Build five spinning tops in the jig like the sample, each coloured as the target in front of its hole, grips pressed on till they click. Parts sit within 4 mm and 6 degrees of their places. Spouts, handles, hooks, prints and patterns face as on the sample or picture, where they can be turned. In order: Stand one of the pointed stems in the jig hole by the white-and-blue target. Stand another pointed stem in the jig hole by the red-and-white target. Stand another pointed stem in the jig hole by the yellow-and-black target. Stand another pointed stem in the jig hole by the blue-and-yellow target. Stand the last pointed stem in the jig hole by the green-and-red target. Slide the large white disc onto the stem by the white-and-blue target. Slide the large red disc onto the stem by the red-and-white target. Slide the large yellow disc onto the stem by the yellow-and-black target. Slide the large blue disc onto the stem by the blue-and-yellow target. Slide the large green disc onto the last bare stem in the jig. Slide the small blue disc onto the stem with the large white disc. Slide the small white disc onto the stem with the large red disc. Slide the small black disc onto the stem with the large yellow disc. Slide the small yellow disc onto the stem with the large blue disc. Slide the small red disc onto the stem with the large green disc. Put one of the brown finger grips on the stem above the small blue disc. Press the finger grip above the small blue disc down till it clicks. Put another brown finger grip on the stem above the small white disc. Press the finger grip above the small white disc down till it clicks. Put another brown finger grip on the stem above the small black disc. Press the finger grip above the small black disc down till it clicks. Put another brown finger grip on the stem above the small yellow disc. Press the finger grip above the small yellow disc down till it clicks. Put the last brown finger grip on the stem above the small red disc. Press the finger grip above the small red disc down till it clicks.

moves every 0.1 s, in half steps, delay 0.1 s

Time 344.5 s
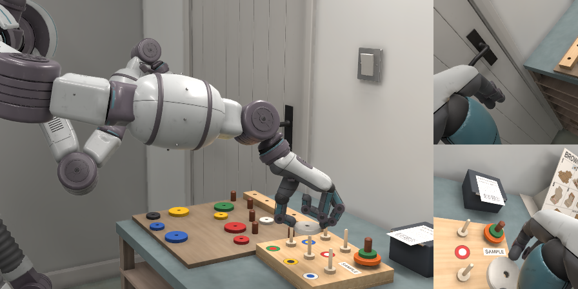C514 R555616545499600501599501486029t524524635i525592636m509555579e420541518 L473596728500600501400500496119t521513652i530370654m506370654e398627678

R535514481
R514512491
R504504496
hold
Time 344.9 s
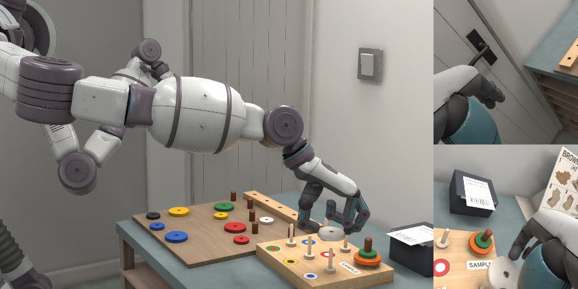C514 R564617540500600501599501486029t524524635i525592636m509555579e427543524 L473597728500600501400500496119t521513652i530370654m506370654e398627678

hold
hold
hold
R500512500
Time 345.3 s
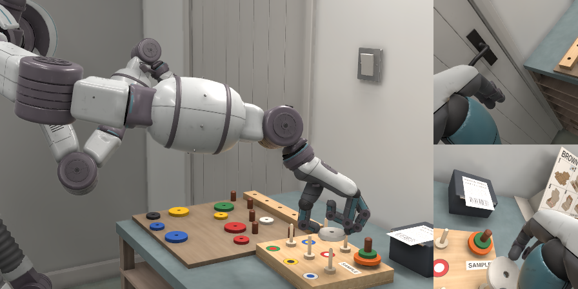C514 R564618540500600500599500485029t524524635i525592636m509555579e427543524 L473596728500600501400500496119t521513652i530370654m506370654e398627678

R500524500
R500532500
R502530498
R500528498
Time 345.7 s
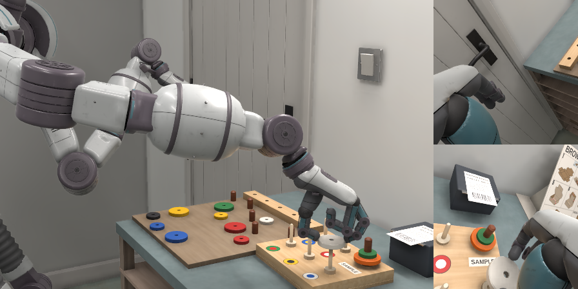C514 R564623540500600500599500485029t524524635i525592636m509555579e427545525 L473596728500600501400500496119t521513652i530370654m506370654e398627678

R500528500
R500532502
R500538500
R498536498
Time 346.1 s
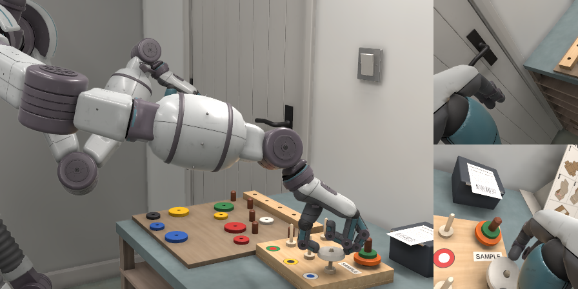C514 R564629540500600500599500485029t524524635i525592636m509555579e428547526 L473596728500600501400500496119t521513652i530370654m506370654e398627678

R500530500t501514496i502487496m500501500e506504506
R500516502t500505499i500495499
R500506500t500500501i500500501m500499500
R500502500t500499502i500501502m500499500
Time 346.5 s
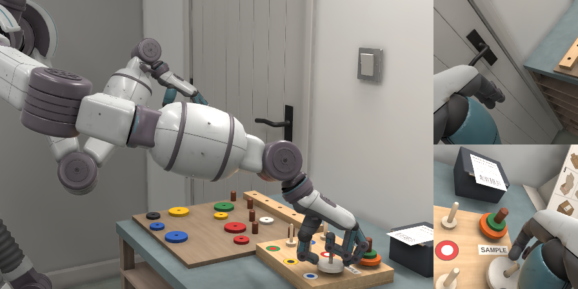C514 R564635540500600500599500485030t524524635i524592636m509556579e429549527 L473596728500600501400500496119t521513652i530370654m506370654e398627678

hold
hold
Rt499500500
R500498500
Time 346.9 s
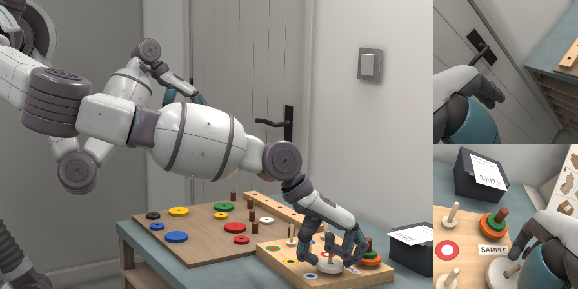C514 R564635540500600500599500485031t524523637i524593638m509555579e429549527 L473596728500600501400500496119t521513652i530370654m506370654e398627678

R500484500
R500466502t501500500
R494442510500496500500m500500505
R483432523500494502500t501499500i500501500m500500507
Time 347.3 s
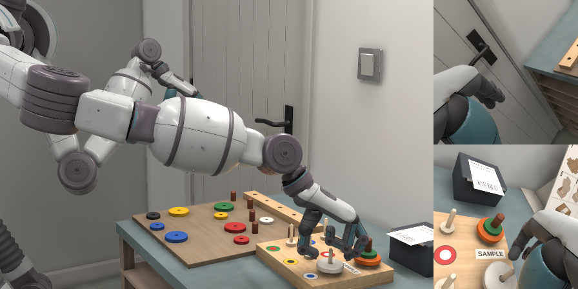C514 R564630540500600500599500486030t524523637i524593638m509554579e428548526 L473596728500600501400500496119t521513652i530370654m506370654e398627678

R464446551500488500500m500500507
R447474580500480500500m500500508
R439494592500476502500m500500507
R438500594502476502500
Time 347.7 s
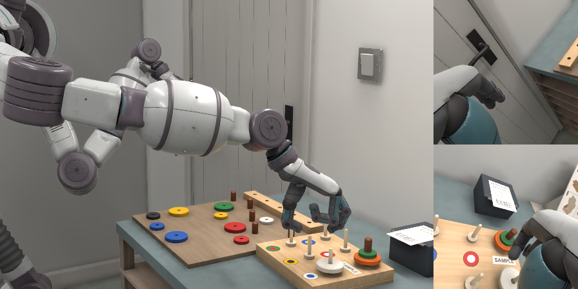C514 R555620553501600499600499497031t524522637i524594638m509554589e422543521 L473596728500600500400500496119t521513652i530370654m506370654e398627678

R438508596502476502500
R438510594502476502500
R438514596502476502500e488498492
R438516594502478502500e492498494
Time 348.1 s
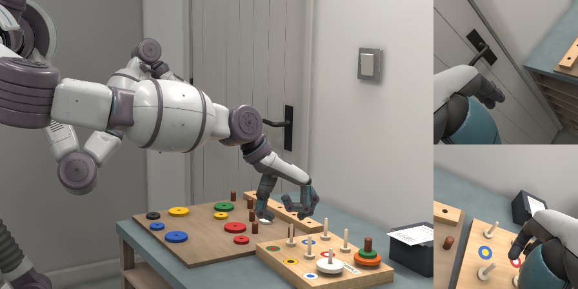C514 R542621573500600499599500515032t524522637i524594638m509554592e417543517 L473596728500600500400500496119t521513652i530370654m506370654e398627678

R439518592502478502500e496504498
R441522592502476502500e498508500
R441526592502476502500
R441532590502478502500
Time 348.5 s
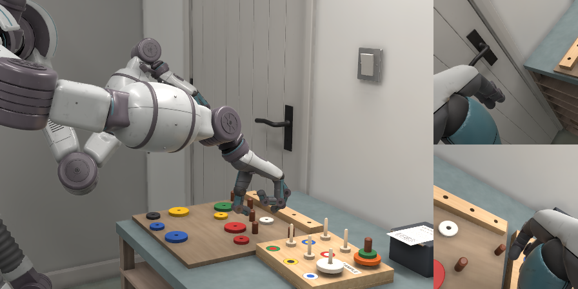C514 R529626594500600499595500532032t524522637i524594638m509554592e416543516 L473596728500600501400500496119t521513652i530370654m506370654e399627678

R445534584502480500500
R451540572502482500500
R468538549500488502500
R483532525500492502500
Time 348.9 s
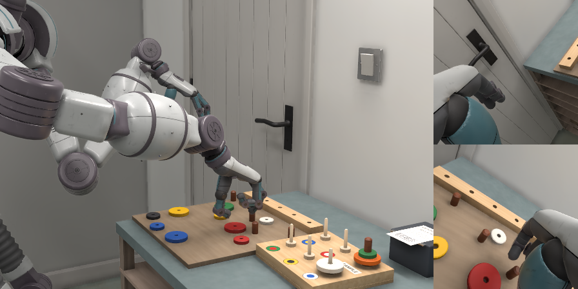C514 R517633611500600500589500545032t524522637i524594638m509554592e417548518 L473596728500600501400500496119t521513652i530370654m506370654e399627678

R494518510
hold
hold
hold
R500512500500502500500
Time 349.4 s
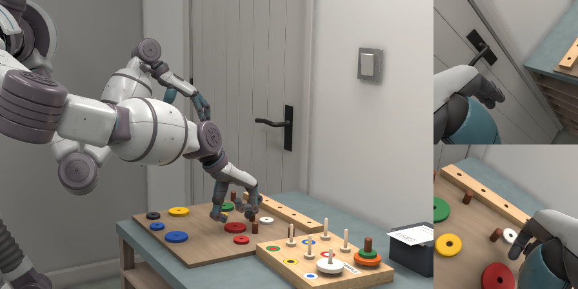C514 R516637613500600500588500547032t524522637i524594638m509554592e419550519 L473596728500600501400500496119t521513652i530370654m506370654e399627678

R500524500
R500526500500502500500
R500520500t500501497i500498497
R500512500t500505497i501495497
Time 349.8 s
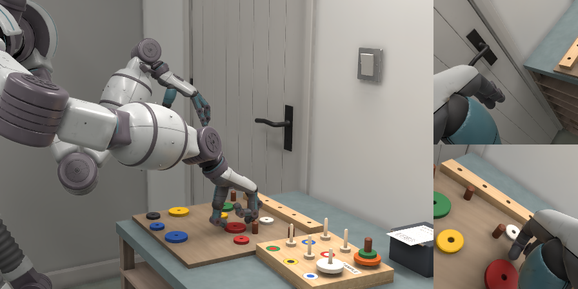C514 R516640613500600500589501546032t524522637i524594638m509554592e419552520 L473596728500600501400500496119t521513652i530370654m506370654e399627678

R500504500500498500500e502494500
Rt500502500i500498500
Rt500509499i501491498m500500497
Rt501516497i502485495m500499496
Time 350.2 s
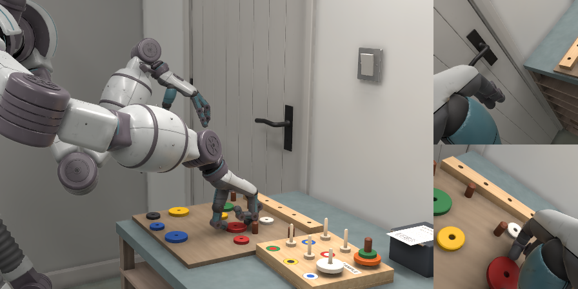C514 R516642613500600500589500546029t524524635i525592636m509554592e419551520 L473596728500600501400500496119t521513652i530370654m506370654e399627678

Rt501518495i502483494
R500498500i503483494m500500496
R500486498t502518495m500500496
R506468496m500500496
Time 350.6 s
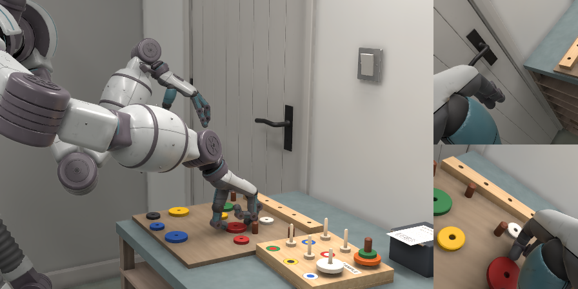C514 R516642613500600500589501546029t524524635i524592636m509554588e419551520 L473596728500600501400500496119t521513652i530370654m506370654e399627678

R521448485500506500500m500500496
R539436471500514500500
R558434458500520500500m500500496
R570444449500526500500
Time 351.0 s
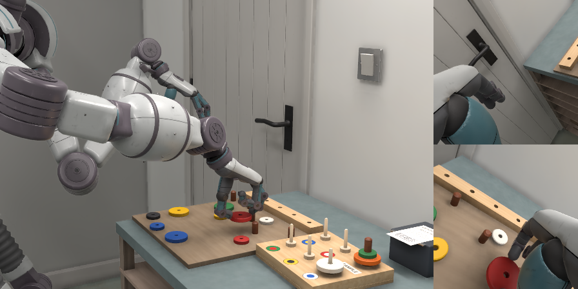C514 R520632609500600500591500542029t524524636i525592636m509554583e419548519 L473596728500600501400500496119t521513652i530370654m506370654e399627678

R578454443500528500500
R582462441500528500500i502483494m500502498e523484515
R584468439498530498500e529484519
R586472439498530498500
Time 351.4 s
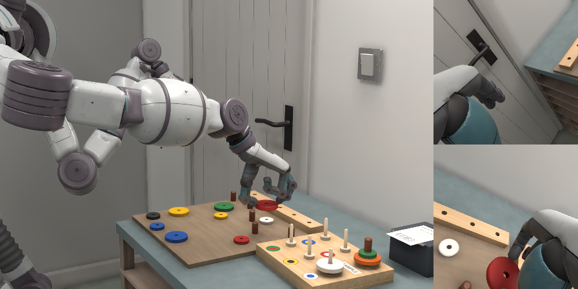C514 R537621597499600501597501523029t524524636i525592636m509554579e423544521 L473596728500600501400500496119t521513652i530370654m506370654e398627678

R584478439498530500500
R586480437498530498500
R588486437498530498500
R586492437498530498500
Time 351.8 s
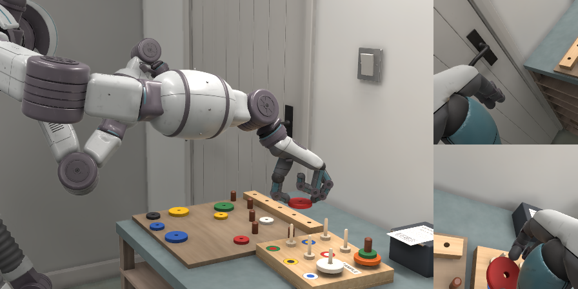C514 R555616584499600501600501500030t524524636i524592636m509556578e430543527 L473596728500600501400500496119t521513652i530370654m506370654e399627678

R582498441498530498500
R572506447496526498500
R551514462496518498500
R531518479498510498500
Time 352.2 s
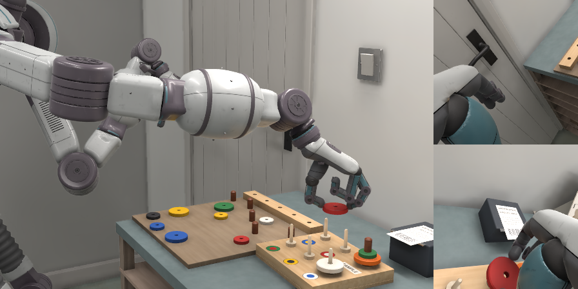C514 R573615571499600501598501479030t524524636i524592636m509556578e440544537 L473596728500600501400500496119t521513652i530370654m506370654e399627678

R512514490498506498500
hold
hold
hold
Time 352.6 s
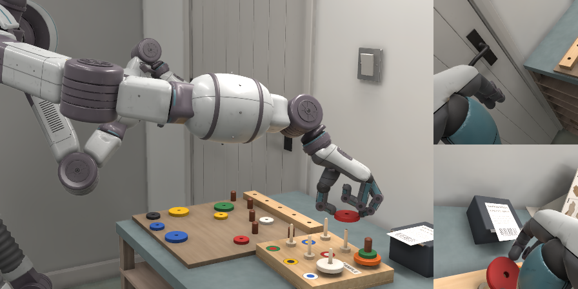C514 R577618568499600500596501474030t524524636i524592636m509556578e443545541 L473596728500600501400500496119t521513652i530370654m506370654e399627678

hold
hold
R502512500
R502524502
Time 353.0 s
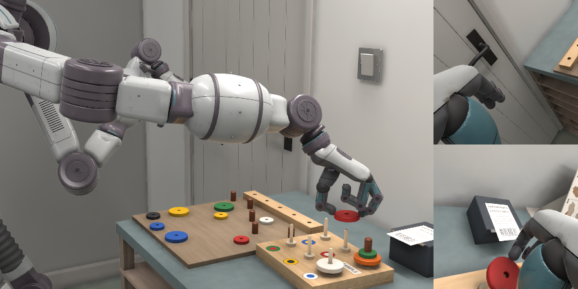C514 R577618568500600500597500474030t524524636i524592636m509556578e443545541 L473596728500600501400500496119t521513652i530370654m506370654e399627678

R502532502
R500532500
R500528500
R500526500
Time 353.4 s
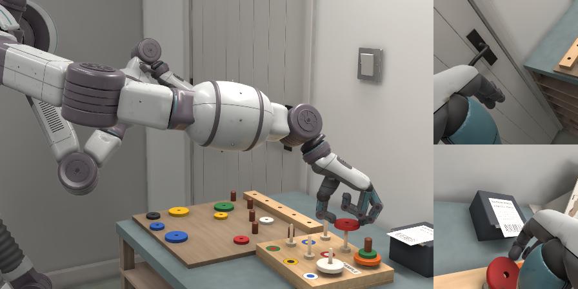C514 R577624568499600500597501474030t524524636i524592636m509556578e443548542 L473596728500600501400500496119t521513652i530370654m506370654e399627678

R500532500
R498540500
R500538500
R500528498t501514496i502487496
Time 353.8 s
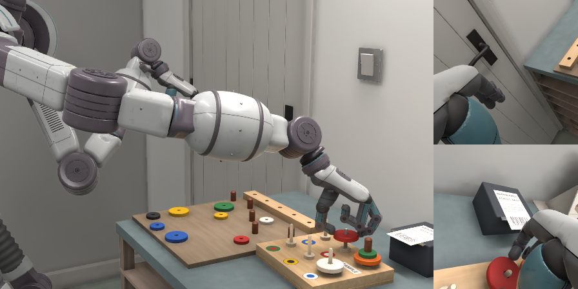C514 R577631568499600500597501474030t524524636i524592636m509556578e444551543 L473596728500600501400500496119t521513652i530370654m506370654e399627678

R500516500t500505499i500496499
Rt500500501i500500501
R500502502t500499502i500501502
hold
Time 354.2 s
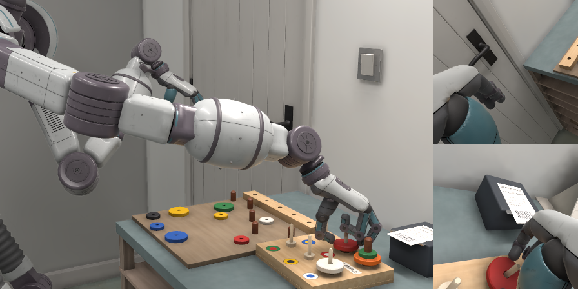C514 R577635568500600500597500474030t524524636i524592636m509556578e444553544 L473596728500600501400500496119t521513652i530370654m506370654e399627678

R500502500
Rt499500500
hold
hold
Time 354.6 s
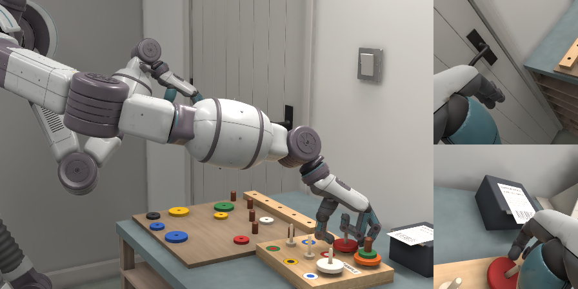C514 R577635568500600500597500474031t524523637i524593638m509556578e444553544 L473596728500600501400500496119t521513652i530370654m506370654e399627678

Rt501500500
R500498500t501500500i500499500
R500486500
R500468500
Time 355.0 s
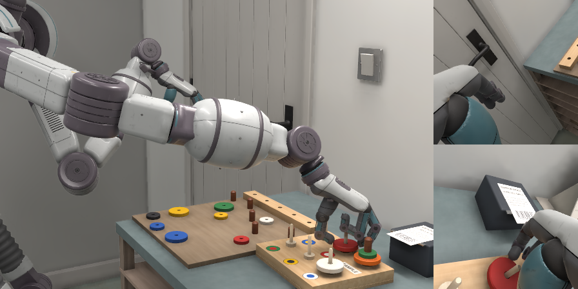C514 R577635568500600500597500474031t524523637i524593638m509556578e444553544 L473596728500600501400500496119t521513652i530370654m506370654e399627678

R492444506500496500500t500500499i499501500m500499505
R479428517500492500500m500499507
R453440534500486500500t500499499m500500507e468464455
R426470555500478500500i500501500m500500508
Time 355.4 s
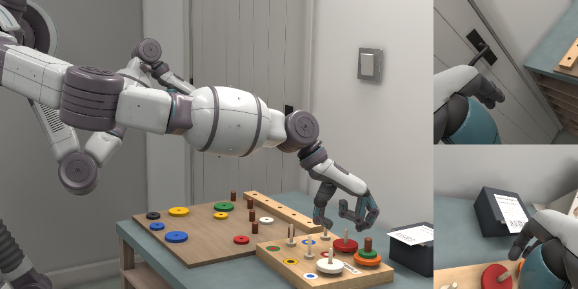C514 R575624570500600500597500477031t524523636i524593638m509555583e442548540 L473596728500600500400500496119t521513652i530370654m506370654e399627678

R412490565502472502500m500500507
R409498567502470502500
R411500567502470502500m499500503
R411504569502472502500
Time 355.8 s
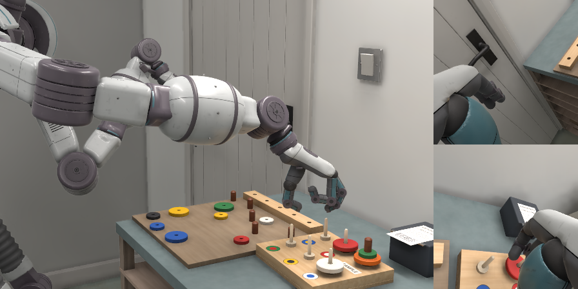C514 R558619583501600499600499495032t524522636i524594638m509555591e432544529 L473596728500600500400500496119t521513652i530370654m506370654e398627678

R409506569502472502500
R409508567502470502500
R409510567502470502500e475492479
R411512569502470504500e479494483
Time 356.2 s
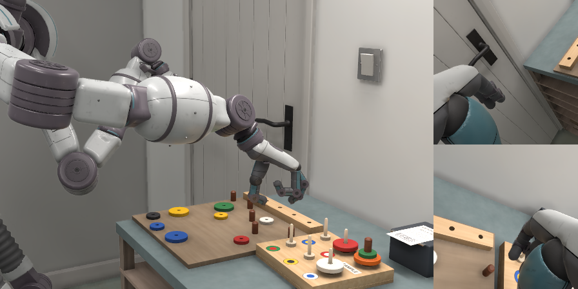C514 R538620597501600499599499517032t524522636i524594638m508555593e423544522 L473596728500600500400500496119t521513652i530370654m506370654e398627678

R411512569502472504500
R409514569502472502500
R409516567502472502500
R412516565502470502500
